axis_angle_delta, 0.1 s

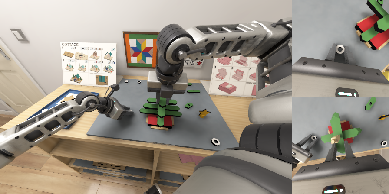R 320 -245 156, 21 -16 -96, -62 -79 0, 25. L 450 -147 28, 8 -70 -71, -99 -12 0, 27. Base. Head -31 39. Camera 113 -44 401, 66 -40 -63, -52 -86 0

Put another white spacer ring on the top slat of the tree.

right position: 0.0 0.0 -0.2; gripper: 0.0
left position: 0.0 0.0 0.0; gripper: 1.7
base: 0.0 0.0 0.0
